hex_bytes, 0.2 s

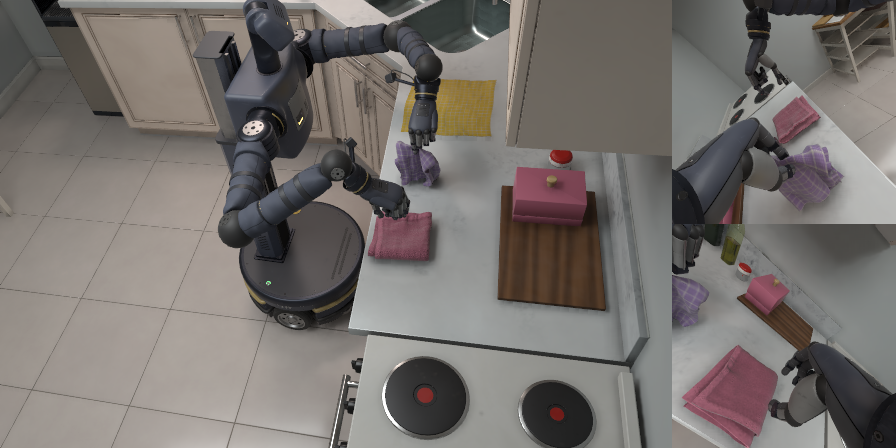R 15 1140 965, 8 100 0, 99 -8 -12, 26, tips 15 18 124, 15 75 125, 6 44 75, -10 40 66, -22 39 60. L 96 1156 1207, -4 99 -16, 22 16 96, 0, tips 15 -35 124, 17 -50 125, 6 -45 63, -10 -43 56, -22 -42 51. Base. Camera 2196, -9 77 64, 99 11 0

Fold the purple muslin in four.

800800800800800800BB880080080080080080080080080080080080080080080080183385C8F58017FEFFF800800800800800800800800800800800800800800800800800800
